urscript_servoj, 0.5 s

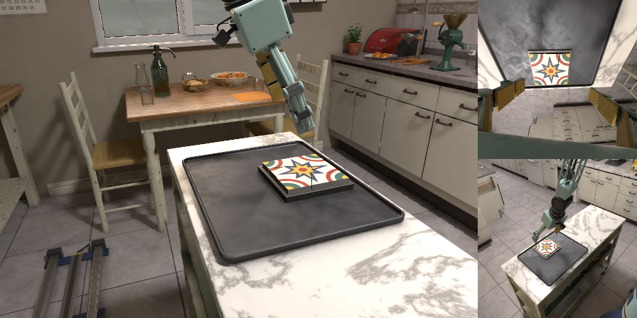R joints -7 33 128 -6 -5 22, 745 96 165, 40 6 -92, 12 99 12, 163. Torso joints 220. Camera 435 -531 365, 27 88 -40, 95 -31 -4
servoj([-0.1290, 0.5805, 2.2409, -0.1067, -0.0954, 0.3863])
rq_move(19)
set_torso([0.220])

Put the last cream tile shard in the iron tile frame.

servoj([-0.1261, 0.5730, 2.2596, -0.1101, -0.1254, 0.3866])
rq_move(1)
